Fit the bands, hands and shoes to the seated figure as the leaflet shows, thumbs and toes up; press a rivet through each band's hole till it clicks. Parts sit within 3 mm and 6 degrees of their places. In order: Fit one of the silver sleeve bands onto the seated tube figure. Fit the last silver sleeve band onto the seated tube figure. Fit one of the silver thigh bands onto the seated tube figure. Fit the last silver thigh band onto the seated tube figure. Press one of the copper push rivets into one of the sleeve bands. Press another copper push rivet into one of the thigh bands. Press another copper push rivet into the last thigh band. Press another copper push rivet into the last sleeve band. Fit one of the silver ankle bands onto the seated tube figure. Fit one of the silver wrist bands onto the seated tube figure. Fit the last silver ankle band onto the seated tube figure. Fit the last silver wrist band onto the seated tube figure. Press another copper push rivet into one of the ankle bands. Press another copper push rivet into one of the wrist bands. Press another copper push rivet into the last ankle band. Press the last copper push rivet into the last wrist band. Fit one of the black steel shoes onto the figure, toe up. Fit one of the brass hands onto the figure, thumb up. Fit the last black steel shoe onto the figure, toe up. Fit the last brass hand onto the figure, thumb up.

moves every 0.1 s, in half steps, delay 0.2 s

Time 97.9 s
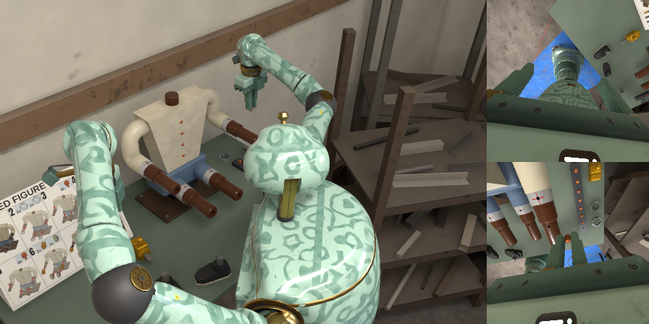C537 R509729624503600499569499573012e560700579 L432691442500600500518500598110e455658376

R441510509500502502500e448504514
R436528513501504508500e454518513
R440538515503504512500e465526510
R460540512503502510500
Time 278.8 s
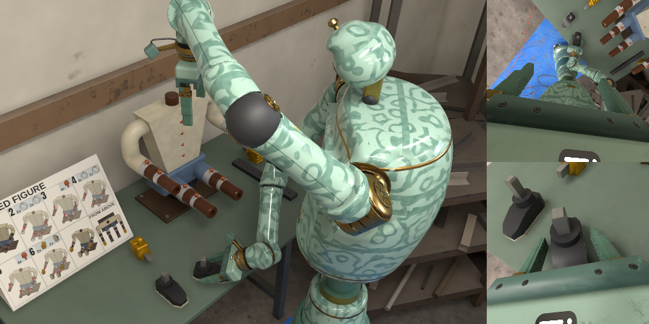C537 R474812516417554513516501599072e533736563 L474655500500600500519500598110e504620437

hold
hold
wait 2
R501482502499500498500
R502462504498502496500
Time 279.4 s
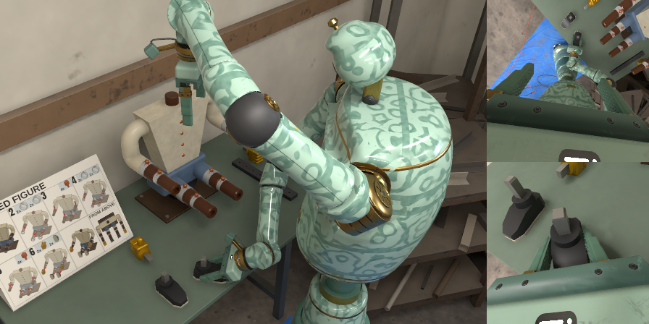C537 R474812517417553514516501599050e533736563 L474655500500600500519500598110e504620437

R503460512495508483500
R507470521491514469500e473472546
R512480528486520456500
R518486532482522447500
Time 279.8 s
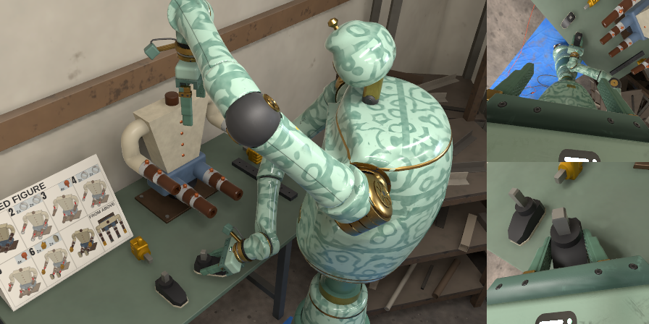C537 R475805518423562515520502598049e531734570 L474655500500600500519500598110e504620437

R520488533479522444500
R523486534479522444500
R525484535476524443500
R527480534474522444500
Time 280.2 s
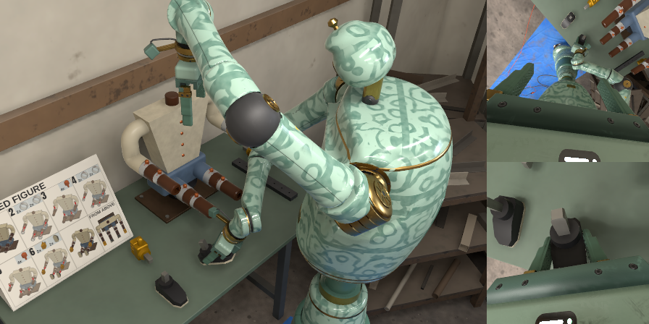C537 R479802525454588514536504593049e526728580 L474655500500600500519500598110e504620437

R528478536473522444500
R530476535471522445500
R531474537469522446500
R530470535468522448500
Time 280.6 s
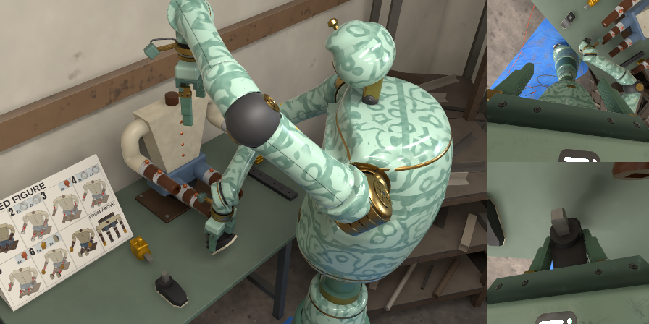C537 R485797532494600499552504586049e525722591 L474655500500600500519500598110e504620437

R527470534467522451500
R524470531466520456500
R519478525473516466500
R514484518482512477500
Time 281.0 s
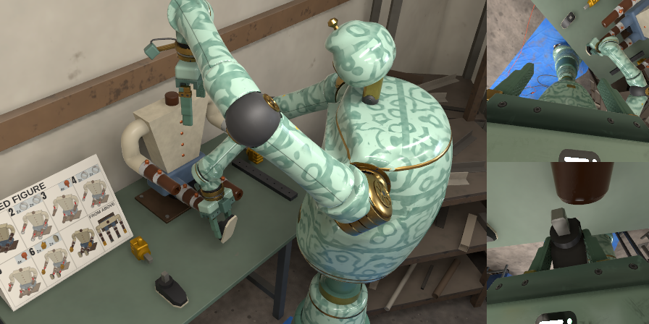C537 R491791539527593474565502576049e527718599 L474655500500600500519500598110e504620437

R508492510491506489500
R502498504496502495500
hold
hold
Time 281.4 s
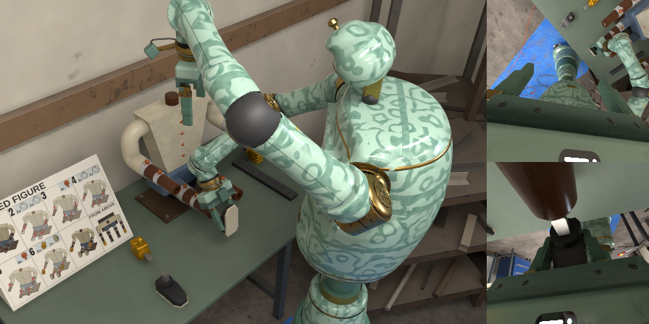C537 R493787543537584461570502571049e530718603 L474655500500600500519500598110e504620437

hold
R497500503
R494500507501500502500
R493502509
R493502509
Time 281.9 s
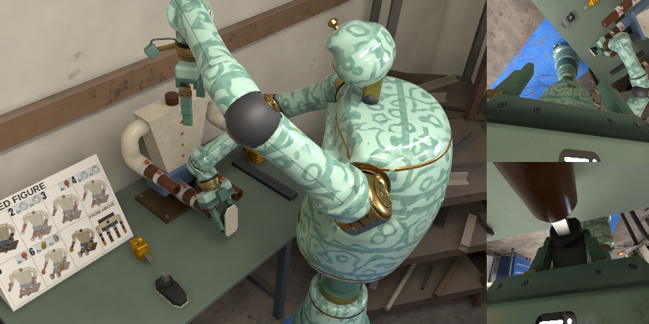C537 R493787543538584461570501571049e530718602 L474655500500600500519500598110e504620437

R492500508501500502500
R492500508
R493502509
R492502508
